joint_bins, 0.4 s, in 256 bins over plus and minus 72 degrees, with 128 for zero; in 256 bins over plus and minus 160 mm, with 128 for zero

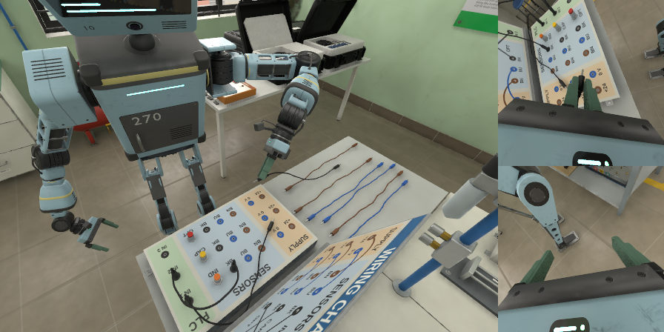R joints -6 31 -12 47 121 -52 34, 75 -374 481, 27 63 -73, 90 -44 -5, 110. L joints 113 76 -102 125 100 -41 104, 440 226 987, 29 -61 -73, -79 28 -55, 12. Torso joints 452. Base. Camera 873 -62 1512, -64 35 -69, 46 89 3

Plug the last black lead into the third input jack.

128 128 128 127 128 128 128 255 133 91 131 135 75 114 154 0 129 128 128 128
